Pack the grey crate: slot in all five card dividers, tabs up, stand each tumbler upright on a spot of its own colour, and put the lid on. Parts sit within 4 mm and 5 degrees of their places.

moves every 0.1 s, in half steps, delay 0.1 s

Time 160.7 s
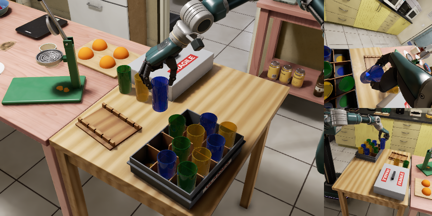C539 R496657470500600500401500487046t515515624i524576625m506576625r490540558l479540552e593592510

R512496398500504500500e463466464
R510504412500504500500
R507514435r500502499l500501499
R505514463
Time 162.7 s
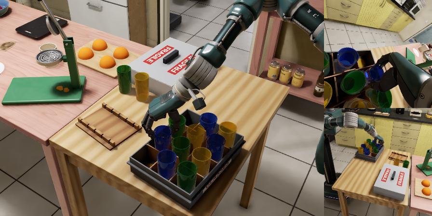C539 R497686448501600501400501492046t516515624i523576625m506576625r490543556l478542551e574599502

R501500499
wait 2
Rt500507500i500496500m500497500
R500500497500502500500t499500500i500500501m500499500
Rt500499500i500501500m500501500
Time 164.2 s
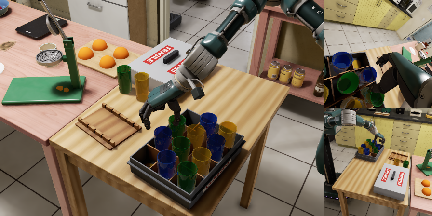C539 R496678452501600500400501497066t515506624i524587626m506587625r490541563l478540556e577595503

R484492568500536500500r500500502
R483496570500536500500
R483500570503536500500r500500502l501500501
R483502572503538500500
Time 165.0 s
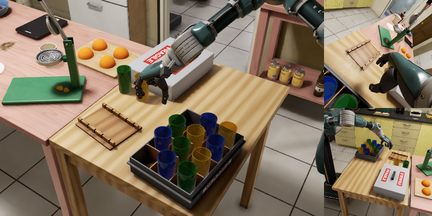C539 R489677482501600500412501547066t515506624i524587626m506587625r490541566l479539559e580595505

R484502571501538501500
R483502570503536500500e489524500
R482500568503536500500e490534504
R483502570501536501500e483532500
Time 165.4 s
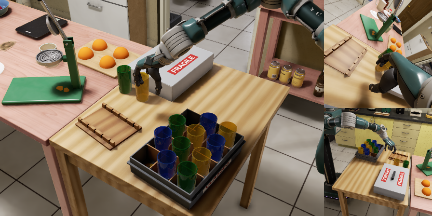C539 R486678497501600500428501569066t515506624i524587626m506587625r490541566l479539560e578598505

R484502571501538501500e479522493
R483504570500536500500e474516486
R483504567500536500500e470522485
R483504567503536500500e467528482
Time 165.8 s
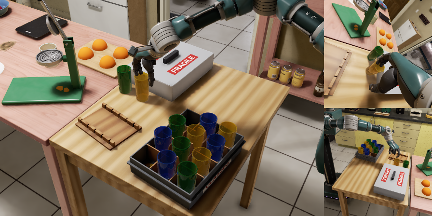C539 R482679513500600499449501586066t515506624i524587626m506587625r490541566l479539560e574603504

R487506554503528500500e471526484
R491506538501520501500
R498502520501512501500
hold
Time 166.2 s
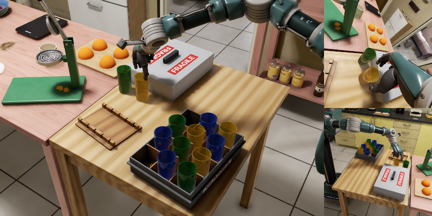C539 R480680523500600500466500594066t515506624i524587626m506587625r490541566l479539560e569607501

hold
hold
R501514496
R501528496
R501536496
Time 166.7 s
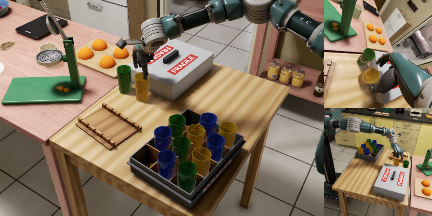C539 R480681524500600501467499594066t515506624i524587626m506587625r490541566l479539560e569608501

R501532496
R503520497
hold
hold
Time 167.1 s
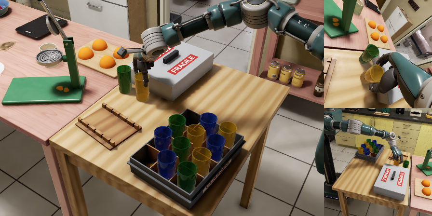C539 R480688523500600501467500594066t515506624i524587626m506587625r490541566l479539560e568612501

hold
Rt500503500i500498500m500497500
Rt500505500i500496500m500495500
Rt500505500i500496500m500495500
Rt500505500i500496500m500495500
Rt500504500i500496500m500495500
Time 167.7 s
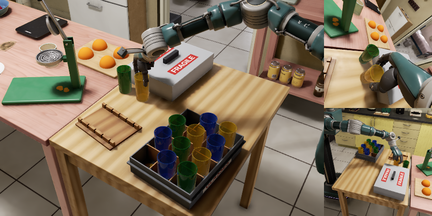C539 R480687524500600501467500594058t515510624i524584626m506583625r490541566l479539560e568612501

Rt500504500i500495500m500495500
Rt500504500i500495500m500495500
Rt500504500i500495500m500495500
Rt500499500i500495500m501500500
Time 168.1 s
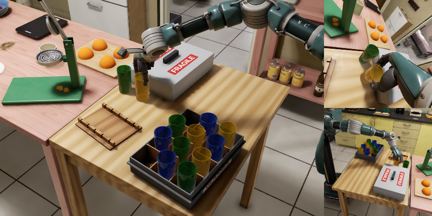C539 R480687524500600501467499594049t515514624i524578626m506577625r490541566l479539560e568612501

Rt500502500i500499500m500499500
Rt500508499i500498499m500497499r500500498l500500499
Rt501514498i499496499m500494498r500500497l501500497
R501496496t501514498i499494499m500494498
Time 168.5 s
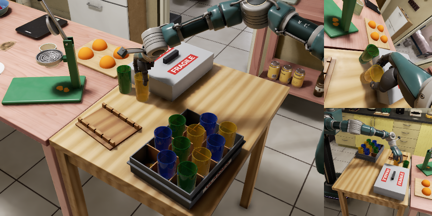C539 R480687524500600501467500594047t515515624i524577625m506576625r490541565l478539559e568612501

R501476493t501514498i499493499m500493498r500500497l501501497
R501454484r500500497l501501497e501474496
R503440459e500460492
R507438429501502499500r500500497l500500498
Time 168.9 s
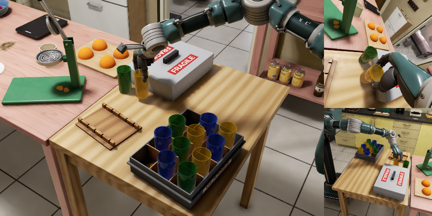C539 R480682522500600501467499594046t515516624i524577625m506576625r490541562l479540555e568609501

R509442409l500500498
R511448402499504499500
R509456398499504499500r500501497l500501498
R509460395499504499500e481468468
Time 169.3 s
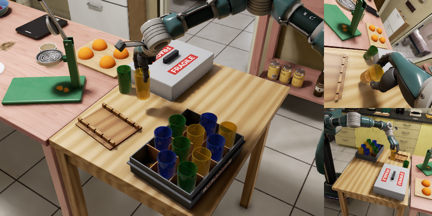C539 R482670503500600500469500595046t515516624i524577625m506576625r490541559l479540553e568600498

R509464395500504500500e479468464
R509466395500504500500e478472462
R511470394m500493499r499501499l500501499e475478459
R511470394499504499500e474478455
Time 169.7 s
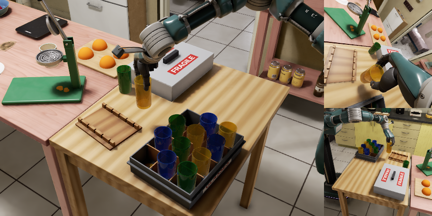C539 R483663482500600501472500596046t515516624i524577625m506576625r490541557l479541552e565593491

R509472392
R509472392500504500500
R511476391500504500500
R511480391500504500500
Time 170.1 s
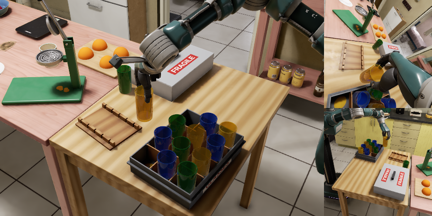C539 R485658460500600500474500597046t516516624i524577625m506576625r490542556l478542551e559589481

R511488394500504500500
R509496401499504499500e466516448
R507510426e467538468
R505522455500502500500e473546485
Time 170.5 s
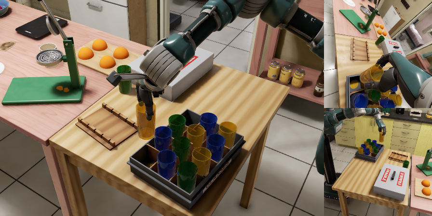C539 R487656438500600500477500597046t516516624i524577625m506576625r490542556l478542551e553588469

R502518480e484532496
R501506493500500500500
hold
R503498500t499513498r500501499
hold
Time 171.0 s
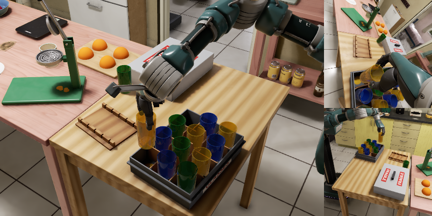C539 R487659435501600500477500597046t516516624i524577625m506576625r490542556l478542551e549595468

hold
hold
R501498501
hold
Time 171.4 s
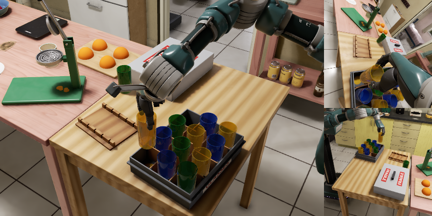C539 R487659435501600500477500597046t514516624i524577625m506576625r490543556l478542551e549595468

hold
Rt501513498
hold
R503514497e494520503
R501540496e485554507
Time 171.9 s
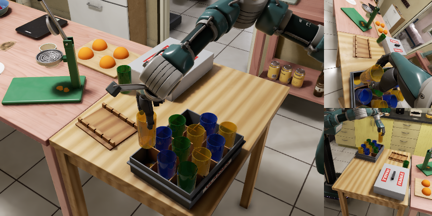C539 R487659435501600500477500597046t515516624i524577625m506576625r490543556l478542551e549595468

R501568496501500499500e479586510
R500586497e480606512
R501588499501502501500e486606509
R501578499e493588504
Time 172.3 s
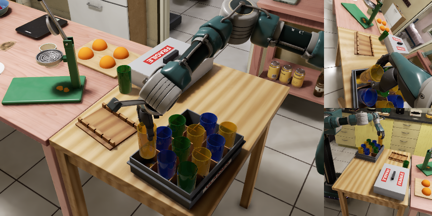C539 R487672435502600501477500597046t515516624i524577625m506576625r490543556l478542551e546610470

R503560497e496566501
R503542497e501548501
R501522499e501532501
R501510499e501514501
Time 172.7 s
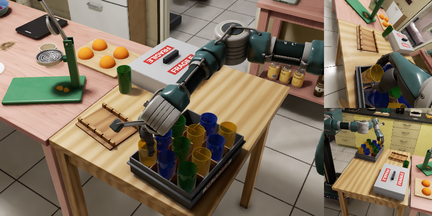C539 R487685435501600501478499598046t515516624i524577625m506576625r490543556l478542551e545625471

Rt502513498
hold
hold
R501500499500498500500t500507500i500497500m500496499
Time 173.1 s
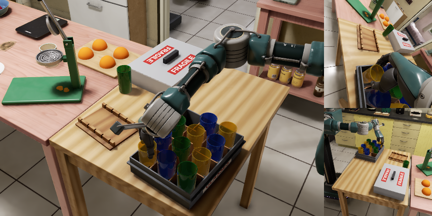C539 R487686435501600501478499598046t515516624i524577625m506576625r490543556l478542551e545626471

Rt499500500i500499500m500499500
R501500499500498500500t500499500i500501500m500501500
Rt500499500i500502500m500502500
Rt500498500i500503500m500503500
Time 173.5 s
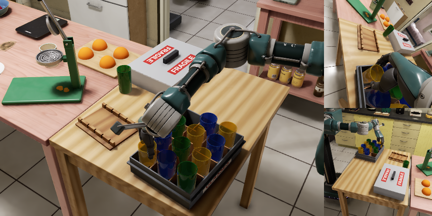C539 R487686435501600501477499597048t515514624i524577625m506576626r490543556l478542551e546626471

R501496499t500498500i500503500m500503500
R501476499t500492500i500508500m500509500r500499504l500499503
R501454501500502500500t500493500m500509500
R496448518500498500500t500495500r500498507l501498506
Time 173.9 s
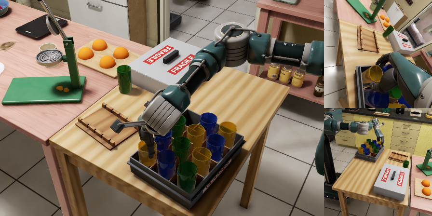C539 R487683435501600501477499597059t515509624i524584625m506583626r490542558l478541552e546626471

R491456541500494500500l500499503e515450528
R484468574500488500500r500500503e526448548
R479476594500482500500r500500502l500500502e535462559
R477488605500480500500r500500502
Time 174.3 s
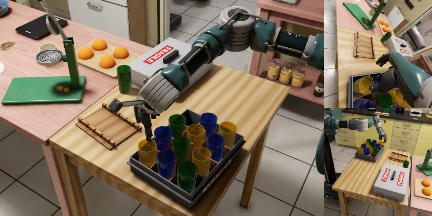C539 R484675446501600501471499596066t515506624i524587625m506588626r490541563l478540556e548617477

R475494607500480500500
R475498607501480501500r500500502l500500502
R474502605501480501500r500499501
R474504605500482500500l501500501
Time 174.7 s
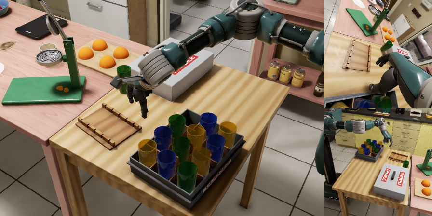C539 R479674468501600501457499590066t515506624i524587625m506588626r490541565l478540559e557615490

R474504605499482501500
R475504604500480503500
R477506605501480501500
R477506605501480501500
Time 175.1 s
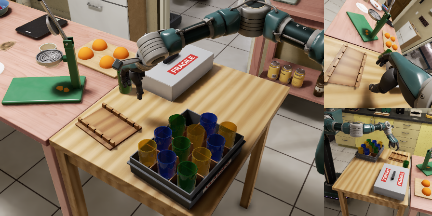C539 R474676491501600501445500583066t515506624i524587625m506588626r490540566l479540559e564617498

R474506605500480500500
R475508604499480501500
R474508602500482503500e499518499
R475508604501482501500e487518488
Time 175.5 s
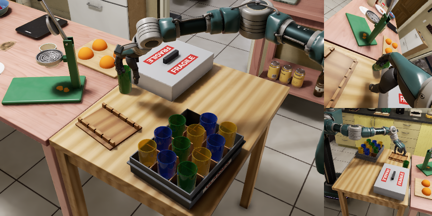C539 R468677514501600500433501575066t515506624i524587625m506588626r490540566l479540559e568621502

R475508598501482501500e471524475
R479510580500484500500e465524464
R486510555501488501500
R492504526
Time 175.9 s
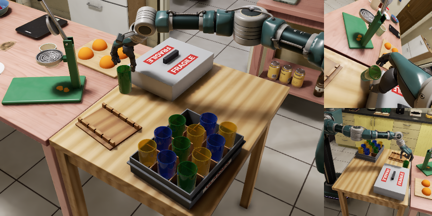C539 R464680534501600500425501566066t515506624i524587625m506588626r490540566l479540559e564625498

R500500506
hold
R503500494500500500500
hold
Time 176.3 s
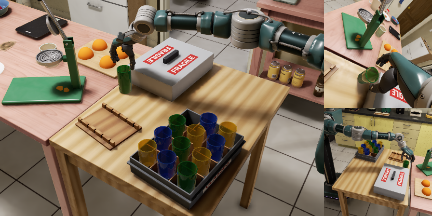C539 R463680536500600501424500565066t515506624i524587625m506588626r490540566l479540559e561626496

hold
hold
hold
R504496496
R504496493
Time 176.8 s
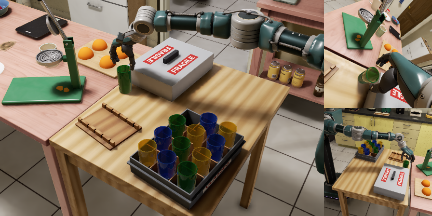C539 R463680536501600500424500565066t515506624i524587625m506588626r490540566l479540559e561626495

hold
hold
hold
R501512499
R501528499
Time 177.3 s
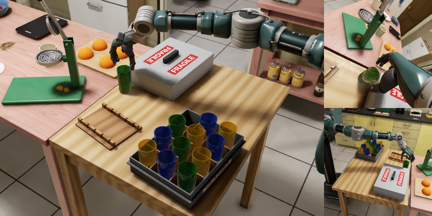C539 R463680536501600500424500565066t515506624i524587625m506588626r490540566l479540559e562626496

R501538499
R503532497
R503520497
hold
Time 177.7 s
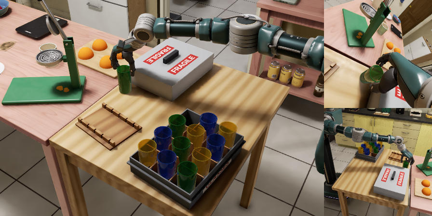C539 R463687536501600500424500565066t515506624i524587625m506588626r490540566l479540559e560630494

hold
hold
Rt500505500i500495500m500495500
hold
Rt500505500i500495500m500495500
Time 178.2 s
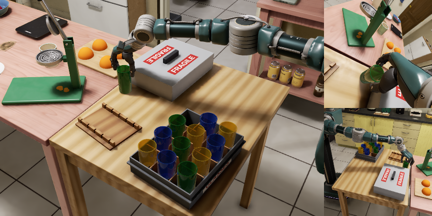C539 R463688536501600500424500565062t515508624i524584625m506585626r490540566l479540559e560630494

Rt500505500i500495500m500495500
Rt500504500i500495500m500495500
Rt500504500i500495500m500495500
Rt500504500i500495500m500494500
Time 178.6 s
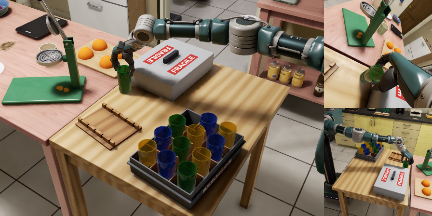C539 R463688536501600500424500565050t515514624i524578625m506579626r490540566l479540559e560630494

R504498496t500504500i499500500m500494500
Rt500499500m500494500
Rt500504500i500498500m500499499
Rt500509499i500495499m500497498r500501498l500500499
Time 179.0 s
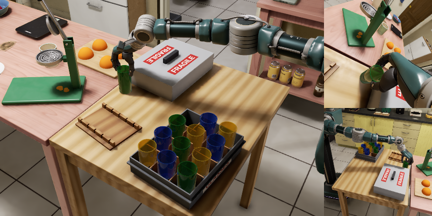C539 R463688536501600500424500565048t515513624i523578625m506575626r490540566l479540559e560630494

Rt501516498i500493499m500495498r500500497l500500497
R506488494t501514498
R508468491500502500500t501514498i499493499m500493498r500500497
R519450480500506500500r500500497l501501498
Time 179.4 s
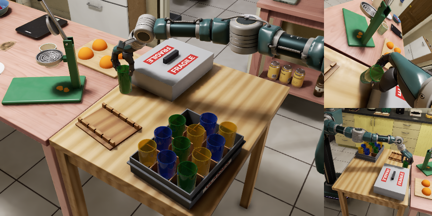C539 R463687536501600500424500565046t515516624i524576625m506575625r490540563l479540556e561630494

R535446461500512500500l501501498
R551452447500518500500m500493499r500500497l501501498
R564458434500524500500l500500498e557458544
R571462424500526500500e552458536
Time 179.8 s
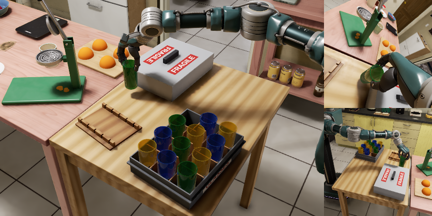C539 R471677528500600500431500572045t515516624i523576625m506575625r490540560l479541554e570623503

R573466418500528500500r500501498l500500498e542464526
R573470418499528499500
R573470418499528499500
R576472418499530499500r500501499l500501499
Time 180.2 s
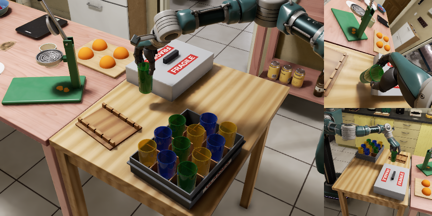C539 R486670512500600501447499585045t515515624i523576625m506575626r490541558l479541552e580615510

R576474418499530499500e513478504
R576474418500528497500e506478500
R575474416500528497500r499501499e500482497
R575476416499530499500e491480492
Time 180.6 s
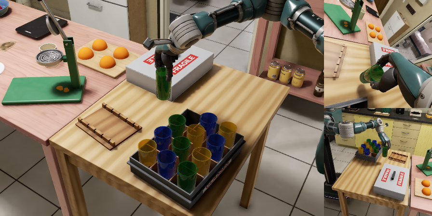C539 R502665495499600501465499594045t515515624i523576625m506575626r490542557l478542551e583611511

R573476418497530497500e488456483
R571478421499528496500e487436476
R559482432500522497500e488436475
R544486448500516497500e490454479
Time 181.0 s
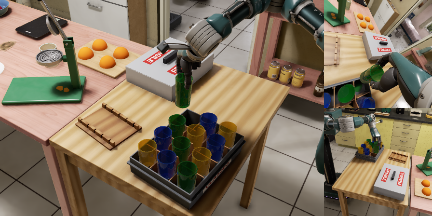C539 R516660479500600501485499599045t515515624i523576625m506575626r490542556l478542551e582603509

R523494473499510499500e494474486
R507498490
R500498497
hold
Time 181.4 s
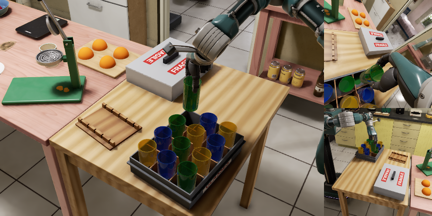C539 R521659475500600500491500600045t515515624i523576625m506575626r490542556l478542551e581596506

hold
hold
R499500496
hold
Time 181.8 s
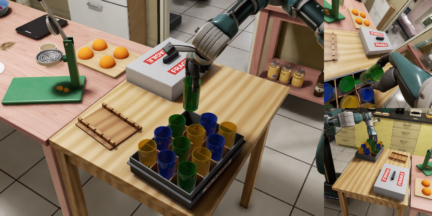C539 R521659475500600500491500600045t515515624i523576625m506575626r490542556l478542551e581596506

hold
hold
R501526499500500497500e496494496
R501556501e490500493
R501580501
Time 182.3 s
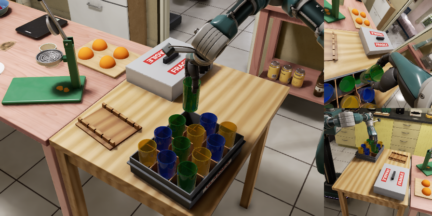C539 R520661475501600500491500600045t515515624i523576625m506575626r490542556l478542551e580595505

R501588499
R501582499
R501568499500500500500
R500548497e489526500
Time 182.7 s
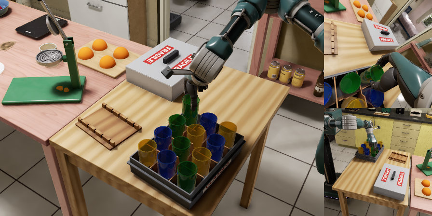C539 R520679475502600500491500600045t515515624i523576625m506575626r490542556l478542551e576603505

R501532496e490514496
R501514496
hold
hold
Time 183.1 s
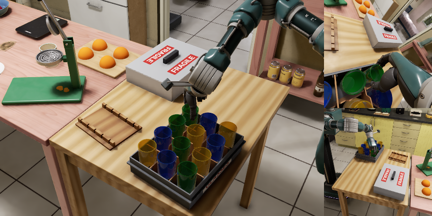C539 R520686475502600500491500600045t515515624i523576625m506575625r490542556l478542551e574606505

Rt501510499i500495500m500495499
R501500499500498500500t500503500i500498500m500498500
Rt500499500i500501500m500501500
Rt500499500
Rt500499500i500502500m500502500
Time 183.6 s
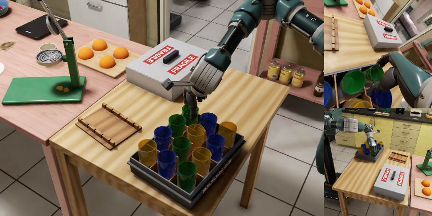C539 R521686475502600500490500599047t515514624i524576625m507575626r490542556l478542551e575606505

R500496497t500498500i500503500m500503500
R500476497500502500500t500495500i500506500m500508500r500499501l500499501
R500454500t500492500i500509500m500510500r500499504l500498504
R498448517500496500500t500495500i500507500l500499503
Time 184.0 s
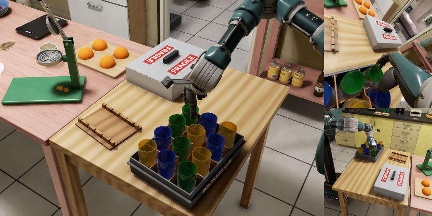C539 R520683475502600500491501600056t515510624i524581625m507581626r490542557l478541552e575606505

R495456537501490499500r500499507l501498503
R490468568500482500500l501499504
R486480589501476501500r500499505l501499504e569488535
R485490602501472501500r500500502l500500503
